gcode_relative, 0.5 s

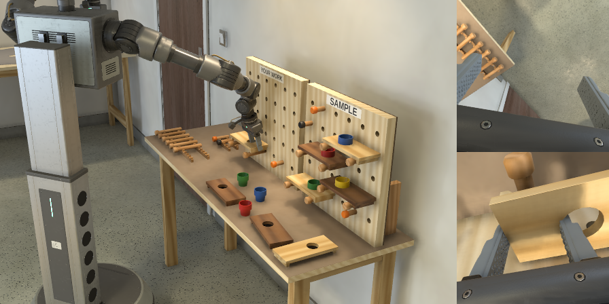R 473 -617 117, 19 -17 -97, 66 75 0, 54. L 373 106 588, 0 0 -100, 0 100 0, 110. Base. Camera -1809 -1429 1076, 86 35 -38, 38 -92 -1

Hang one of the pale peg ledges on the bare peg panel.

T1 G91 G1 X0.3 Y-0.6 Z-12.6 A0.0 B0.0 C0.0 S43.6
